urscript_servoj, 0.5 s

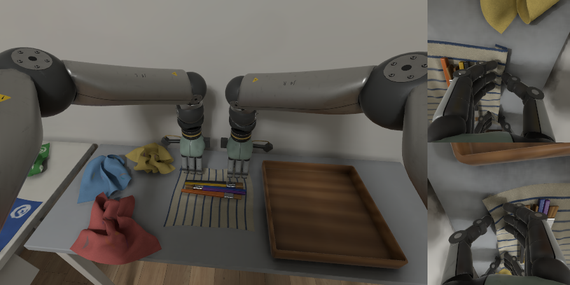R joints 108 2 -124 71 -63 27 -20, 617 -29 21, 2 0 -100, -100 1 -2, 20, tips 0 -21 145, 23 16 147, 0 17 147, -23 18 146. L joints 107 15 -121 77 -67 20 -29, 619 115 18, 2 0 -100, 100 -2 2, 8, tips 0 14 145, 23 -11 146, 0 -12 146, -23 -13 146. Torso joints 615. Base. Camera 140 8 550, 75 7 -66, 9 -100 0
servoj([1.8843, 0.0379, -2.1677, 1.2329, -1.1015, 0.4639, -0.3424]) # right
rq_move(215) # right
set_thumb([0.000, -0.021, 0.145]) # right
set_index([0.023, 0.016, 0.147]) # right
set_middle([0.000, 0.017, 0.147]) # right
set_ring([-0.023, 0.018, 0.146]) # right
servoj([1.8635, 0.2569, -2.1097, 1.3420, -1.1704, 0.3566, -0.5046]) # left
rq_move(238) # left
set_thumb([0.000, 0.014, 0.145]) # left
set_index([0.023, -0.011, 0.146]) # left
set_middle([0.000, -0.012, 0.146]) # left
set_ring([-0.023, -0.013, 0.146]) # left
set_torso([0.615])
set_base([0.000, 0.000, 0.0000])

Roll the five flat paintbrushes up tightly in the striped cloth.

servoj([1.8852, 0.0404, -2.1666, 1.2371, -1.1020, 0.4628, -0.3414]) # right
rq_move(249) # right
set_thumb([0.000, -0.014, 0.145]) # right
set_index([0.023, 0.007, 0.147]) # right
set_middle([0.000, 0.006, 0.147]) # right
set_ring([-0.023, 0.009, 0.146]) # right
servoj([1.8606, 0.2563, -2.1102, 1.3438, -1.1704, 0.3529, -0.4997]) # left
rq_move(255) # left
set_thumb([0.000, 0.005, 0.145]) # left
set_index([0.023, -0.002, 0.147]) # left
set_middle([0.000, -0.004, 0.146]) # left
set_ring([-0.023, -0.005, 0.146]) # left
set_base([0.000, 0.000, 0.0001])
